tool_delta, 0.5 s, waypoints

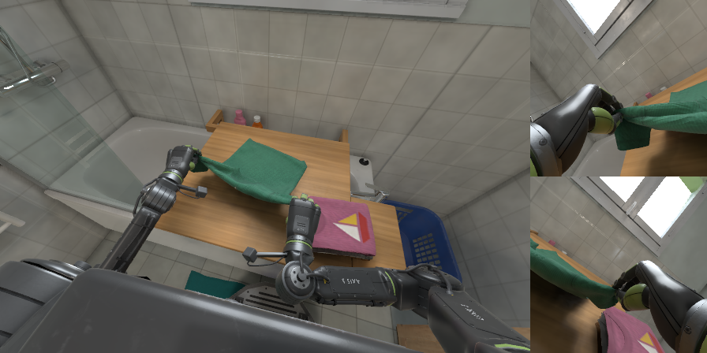R 93 478 268, 17 71 68, 16 -70 69, 0, tips 14 52 119, 23 57 126, 3 51 124, -12 48 122, -27 50 109. L -244 480 459, 5 71 70, -5 70 -71, 0, tips 16 -52 120, 23 -58 127, 3 -52 125, -12 -47 122, -28 -49 110. Base. Head 12 52. Camera 1369, 0 79 62, 100 0 0

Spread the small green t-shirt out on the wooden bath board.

R502491499499499500500t505522487i496477489m501493496r500500500l500500500 L497509499500500500500t504478487i497525489m502510495r500500500l500500500 B500500500
